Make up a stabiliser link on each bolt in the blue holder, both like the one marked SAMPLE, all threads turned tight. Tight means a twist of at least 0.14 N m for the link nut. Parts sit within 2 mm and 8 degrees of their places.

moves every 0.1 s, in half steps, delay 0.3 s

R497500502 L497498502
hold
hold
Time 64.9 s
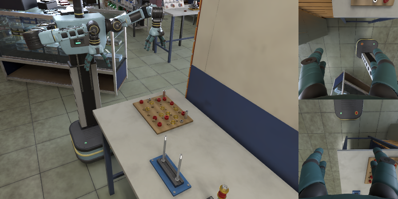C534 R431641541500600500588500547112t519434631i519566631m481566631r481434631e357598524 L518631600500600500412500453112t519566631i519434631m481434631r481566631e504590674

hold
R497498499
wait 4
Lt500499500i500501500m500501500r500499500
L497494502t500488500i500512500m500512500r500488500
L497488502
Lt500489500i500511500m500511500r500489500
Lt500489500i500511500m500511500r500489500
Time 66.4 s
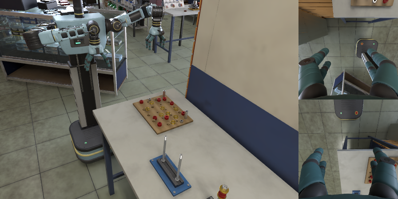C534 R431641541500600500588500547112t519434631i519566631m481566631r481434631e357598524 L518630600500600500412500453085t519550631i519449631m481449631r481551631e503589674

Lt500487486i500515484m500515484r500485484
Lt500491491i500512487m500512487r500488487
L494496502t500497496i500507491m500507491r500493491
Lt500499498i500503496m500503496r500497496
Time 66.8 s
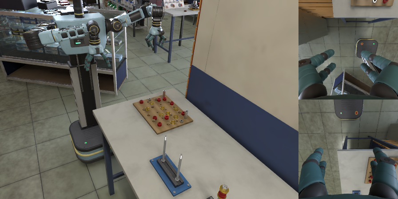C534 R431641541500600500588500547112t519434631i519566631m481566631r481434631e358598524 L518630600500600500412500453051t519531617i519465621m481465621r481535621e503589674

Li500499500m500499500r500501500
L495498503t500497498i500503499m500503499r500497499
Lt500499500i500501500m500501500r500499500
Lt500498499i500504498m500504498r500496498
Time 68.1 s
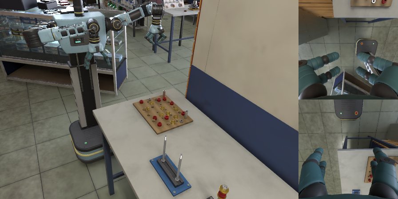C534 R431638541500600500588500547112t519434631i519566631m481566631r481434631e357596524 L518626600500600500412500453034t519525610i519475610m481475610r481525610e503587674

hold
R498488501
hold
hold
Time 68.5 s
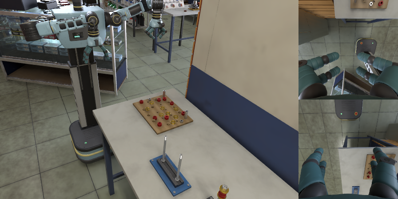C534 R431629541500600500588500547112t519434631i519566631m481566631r481434631e357587524 L518618600500600500412500453034t519525610i519475610m481475610r481525610e503578674

hold
B501497500
B504491502
B508482503
B512473504
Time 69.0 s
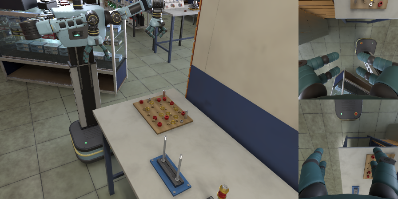C534 R431628541500600500588500547112t519434631i519566631m481566631r481434631e358586524 L518617600500600500412500453034t519525610i519475610m481475610r481525610e503576674

B515465505
B519458507
B522451508
B524446509
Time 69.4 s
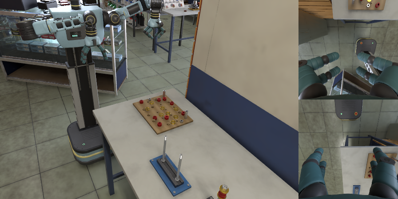C534 R428628536500600500588500548112t519434631i519566631m481566631r481434631e353586517 L514617596499600500412499452034t519525610i519475610m481475610r481525610e498575668

B525442509
L496498500 B526439510
B528437510
B528437510
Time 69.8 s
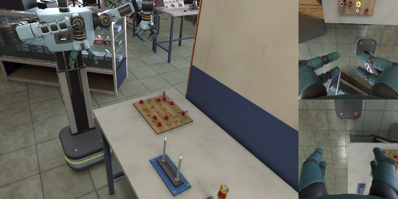C534 R414628516500600500586500550112t519434631i519566631m481566631r481434631e339586493 L499617578500600500414500450034t519525610i519475610m481475610r481525610e479576648

B528437510
B527439510
B526442510
B523446509
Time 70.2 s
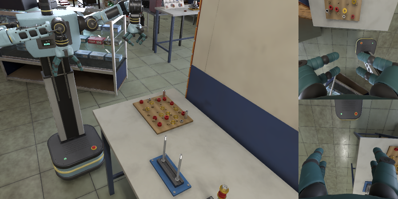C534 R399628493500600500585500553112t519434631i519566631m481566631r481434631e325586468 L482617557500600500415500447034t519525610i519475610m481475610r481525610e461576628

B521451508
B518458507
B515465505
B512473504
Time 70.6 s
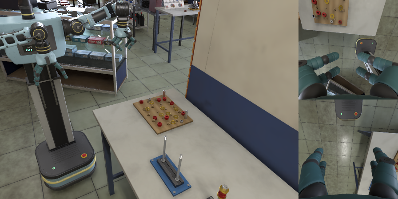C534 R388628475500600500583500555112t519434631i519566631m481566631r481434631e317585451 L469617541500600500417500445034t519525610i519475610m481475610r481525610e448576614

B509482503
B505490502
B502497501
B505499501
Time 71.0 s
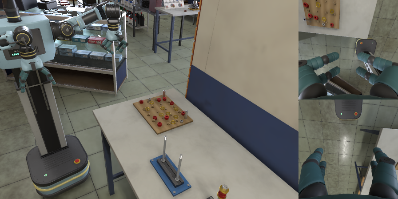C534 R380628461500600500582500557112t519434631i519566631m481566631r481434631e309585437 L460616528500600500417500444034t519525610i519475610m481475610r481525610e438576601

B511498501
B517495503
B523494504
B529493504
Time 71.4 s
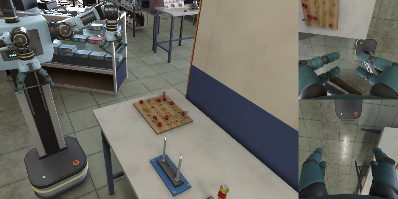C534 R380628459500600500582500557112t519434631i519566631m481566631r481434631e309585432 L460617527500600499418499443034t519525610i519475610m481475610r481525610e437576597

B535491505
B539490506
B543489507
B547488507
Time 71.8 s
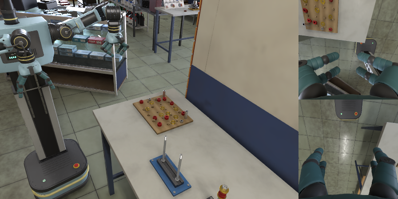C534 R385628448500600500582500558112t519434631i519566631m481566631r481434631e315586420 L463617517500600500418500442034t519525610i519475610m481475610r481525610e441576587

B550487507
B553487508
B556486509
B558486509
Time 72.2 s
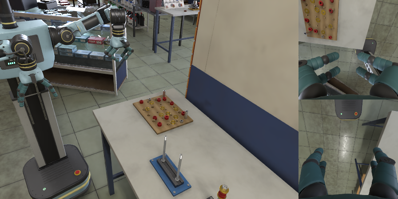C534 R393628434500600500580500559112t519434631i519566631m481566631r481434631e322586406 L470617504500600500419500441034t519525610i519475610m481475610r481525610e445576575

B558485508
B558485508
B558485509
B557486509
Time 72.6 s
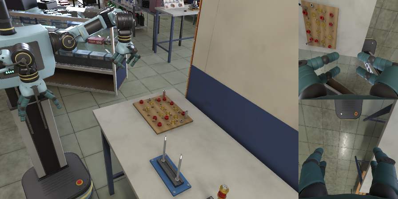C534 R404628412500600500579500561112t519434631i519566631m481566631r481434631e335586383 L480617484500600500421500439034t519525610i519475610m481475610r481525610e453576555

B556486508
B554487508
B551487508
B547488507
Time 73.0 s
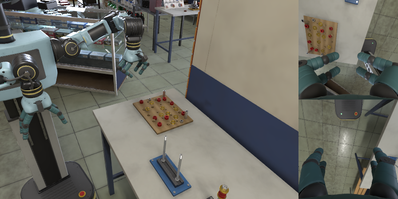C534 R417628390500600500577500563112t519434631i519566631m481566631r481434631e348585359 L491617464500600500423500437034t519525610i519475610m481475610r481525610e462576534

B543489507
B539490506
B535491505
B530493504
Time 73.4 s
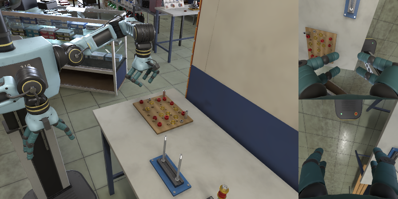C534 R429628371500600500576500565112t519434631i519566631m481566631r481434631e360585338 L501617446500600500424500435034t519525610i519475610m481475610r481525610e471576516

B524494504
B518495503
B512497502
B506499501
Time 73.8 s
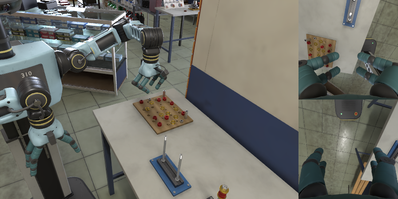C534 R438628357500600500575500566112t519434631i519566631m481566631r481434631e371585322 L509617433500600500425500434034t519525610i519475610m481475610r481525610e478576502

hold
hold
hold
hold
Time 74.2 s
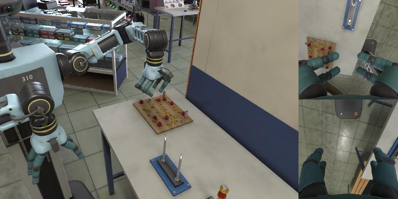C534 R440628353500600500574500567112t519434631i519566631m481566631r481434631e373585319 L511617430500600500426500433034t519525610i519475610m481475610r481525610e479576499

hold
hold
hold
hold
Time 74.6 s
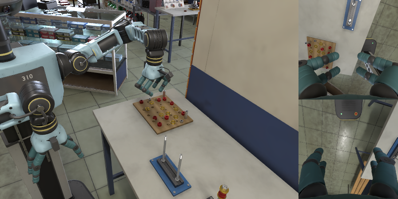C534 R440628353500600500574500567112t519434631i519566631m481566631r481434631e373585319 L511617431500600500426500433034t519525610i519475610m481475610r481525610e479576499

hold
L500502496497502499500
L506506484492504495500e511520495
L517514468485508491500e519546497
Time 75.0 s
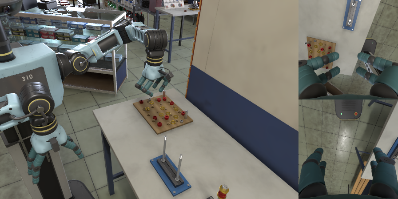C534 R440628353500600500574500567112t519434631i519566631m481566631r481434631e373585319 L511617431500600500426500433034t519525610i519475610m481475610r481525610e479576499

L532520454473510484500e527576494
L549526447463508479500e527606497
Re500500500 L568528454453500475500e517634501
L588530477447486469500e499656510
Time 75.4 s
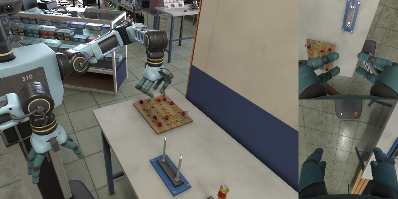C534 R440628353500600500574500567112t519434631i519566631m481566631r481434631e373586319 L512618428501600497424499435035t519525610i519475610m481475610r481525610e480578499

L607536519445468466500e475670516
L622544576450450466500e443674527
L627556644459432465500e412664537
L619568709473418465500e387646541
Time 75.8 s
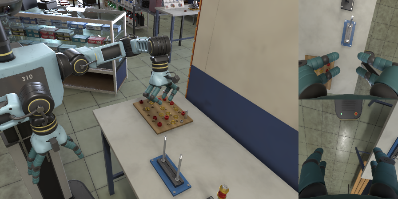C534 R440628353500600500574500567112t519434631i519566631m481566631r481434631e373585319 L524623420515595471423493436035t519525610i519475610m481475610r481525610e483603499

L593578761490410469500e370622542
L557578791504410473500e364594539
L519570787515416479500e371566535
L491554754519428485500e390542528
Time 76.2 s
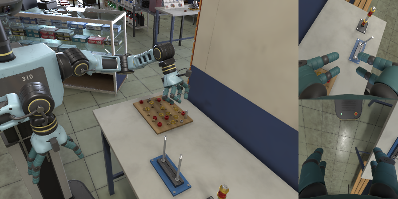C534 R440628353500600500574500567112t519434631i519566631m481566631r481434631e373585319 L545631441542582461447487416035t519525610i519475610m481475610r481525610e468628505

L477536695520446490500e417524519
L479520623516466495500
L486510564
hold
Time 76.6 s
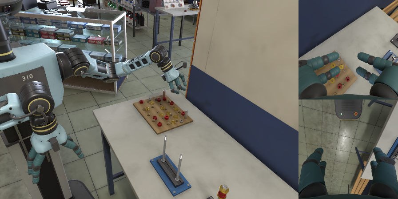C534 R440628353500600500574500567112t519434631i519566631m481566631r481434631e373585319 L549642483562577487486494401035t519525610i519475610m481475610r481525610e450637509

hold
hold
L496496500500498500500
hold
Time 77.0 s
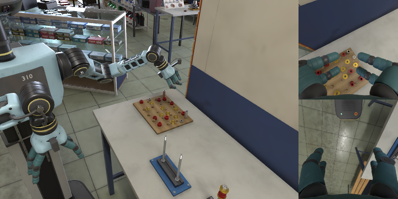C534 R440628353500600500574500567112t519434631i519566631m481566631r481434631e373585319 L548644495564577497496500400035t519525610i519475610m481475610r481525610e446638510

L498504497
L499518491
L499540484
L498564478
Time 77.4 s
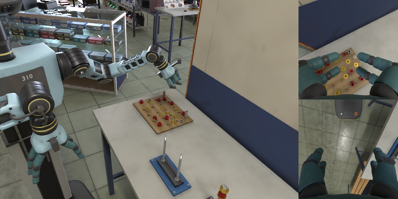C534 R440628353500600500574500567112t519434631i519566631m481566631r481434631e373585319 L547644495564577498497500400035t519525610i519475610m481475610r481525610e446638510

L499590472e479522490
L499614465499500503500e477526486
L500630462e478528481
L500638460e482532476
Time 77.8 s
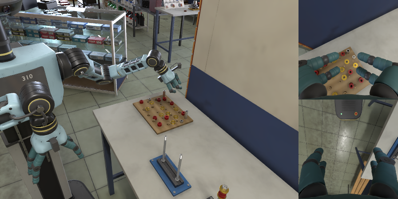C534 R440628353500600500574500567112t519434631i519566631m481566631r481434631e373585319 L548653492564577498497500400035t519525610i519475610m481475610r481525610e444641509

L500632462e486530474
L500616467500500500500e490528473
L497594473e494524475
L497572481e497518481
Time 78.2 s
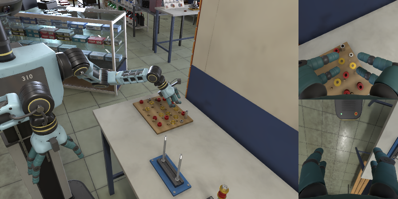C534 R440628353500600500574500567112t519434631i519566631m481566631r481434631e373585319 L549671487563578498497500400035t519525610i519475610m481475610r481525610e442644507

L497548488
L497526492
hold
hold
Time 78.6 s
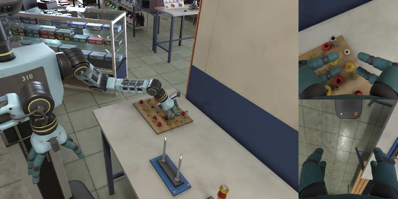C534 R440628353500600500574500567112t519434631i519566631m481566631r481434631e373585319 L549686483563578499498500400035t519525610i519475610m481475610r481525610e440648503

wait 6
L498506501
L498514501
L498524501
L497528499
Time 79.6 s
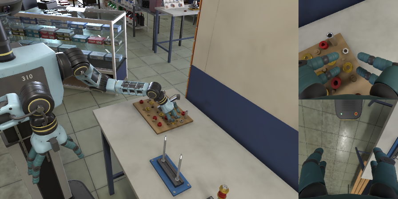C534 R440628353500600500574500567112t519434631i519566631m481566631r481434631e373585319 L549688482563578498497500400035t519525610i519475610m481475610r481525610e440649502

L496530500
L496526500
L496520500
L497514499
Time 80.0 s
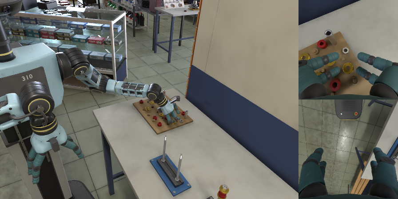C534 R440628353500600500574500567112t519434631i519566631m481566631r481434631e373585319 L549692482563578498498500400035t519525610i519475610m481475610r481525610e440650501

hold
hold
L498500501
hold
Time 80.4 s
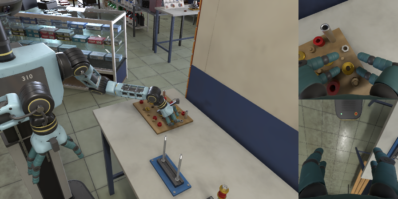C534 R440628353500600500574500567112t519434631i519566631m481566631r481434631e373585319 L549695482563578498497500400035t519525610i519475610m481475610r481525610e440650500

hold
Lt500495499i500505499m500505499r500495499
Lt500489499i500511499m500511499r500489499
L497500499t500488499i500511499m500511499r500489499
Lt500493500i500507500m500507500r500493500
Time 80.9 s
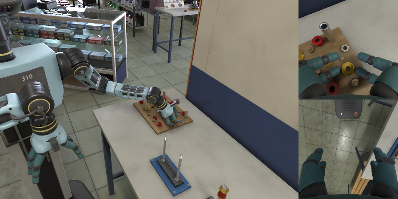C534 R440628353500600500574500567112t519434631i519566631m481566631r481434631e373585319 L549696482563578498497500400035t519525610i519475610m481475610r481525610e440650500

Lt500501499i500501498m500502498r500498498
Lt500499498i500504497m500506496r500495497
Lt500497498i500506497m500508496r500493496
Lr500492497
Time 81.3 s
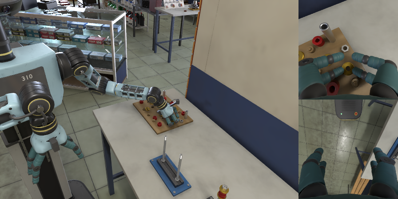C534 R440628353500600500574500567112t519434631i519566631m481566631r481434631e373585319 L549696482563578498497500400015t519515608i519484608m481483609r481517609e440650500

Lt500497499i500504498m500509496r500492496
Lt500498499i500503498m500509495r500491495
Lt500498499m500510494
Li500502499m500511494r500490494
Li500502499m500511493r500489494
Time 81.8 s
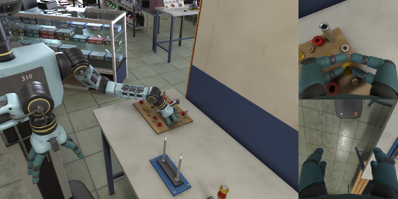C534 R440628353500600500574500567112t519434631i519566631m481566631r481434631e373585319 L549696482563578498497500400004t519511606i519491605m481483609r481517609e440650500

Lt500499499i500502499m500512493r500489493
Lt500499499i500502499m500513492r500488493
Lt500498499i500502499r500487492
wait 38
L498486501
L496468498
L493444481500502500500m500514491e503488512
L486426456500506500500e506488513
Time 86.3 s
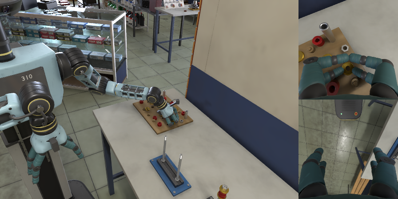C534 R440628353500600500574500567112t519434631i519566631m481566631r481434631e373585319 L549696482563578498497500400000t519508605i519494604m481483609r481516609e440650500

L479414426500512500500e511490510
L472408400500518500500e519492504
L467402377500522500500e531494500
L464400362500524500500m500513491e543492494
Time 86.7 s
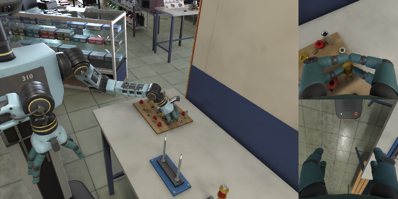C534 R440628353500600500574500567112t519434631i519566631m481566631r481434631e373585319 L548688478563578498496500400000t519508605i519494604m481483610r481517610e440649501

L460402352498524501500e558492487
L460404348498526501500e571490481
L456410345498526501500e583486473
L456412345500528500500e592480465
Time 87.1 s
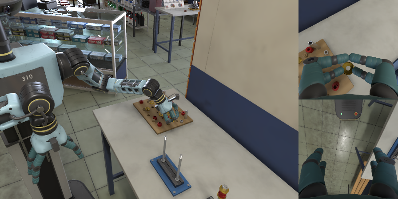C534 R440628353500600500574500567112t519434631i519566631m481566631r481434631e373585319 L544673459562578491485501401000t519508605i519494604m481483610r481517610e444648501

L458420349500526500500e595476456
L459430358500526500500e594474450
L463444372498522501500e582476450
L467460393498520501500
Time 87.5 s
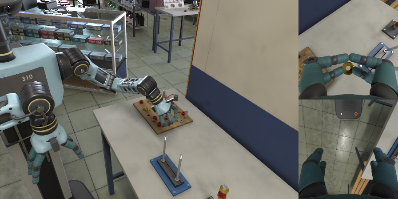C534 R440628353500600500574500567112t519434631i519566631m481566631r481434631e373585319 L537657432560578482470500405000t519508605i519494604m481483610r481517610e459645496

L475480419498516501500
L482496442
L487504465
hold
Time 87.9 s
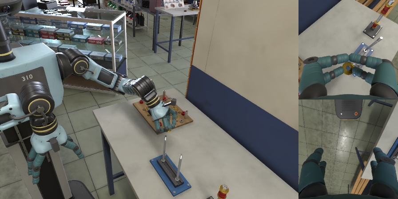C534 R440628353500600500574500567112t519434631i519566631m481566631r481434631e373585319 L532651415558578476461500408000t519508605i519494604m481483610r481517610e469643490

hold
L496498498499502498500
hold
hold
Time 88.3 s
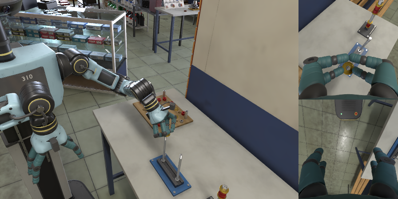C534 R440628353500600500574500567112t519434631i519566631m481566631r481434631e373585319 L531651409557578474458500409000t519508605i519494604m481483610r481517610e472642486

L496502500
L493506500500500500500
L493508500
L493508500
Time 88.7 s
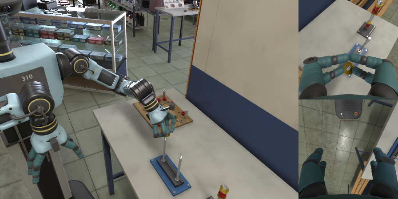C534 R440628353500600500574500567112t519434631i519566631m481566631r481434631e373585319 L531651409557578473457500410000t519508605i519494604m481483610r481517610e471642487

L496508500
L496510500
L496512500
L496514500
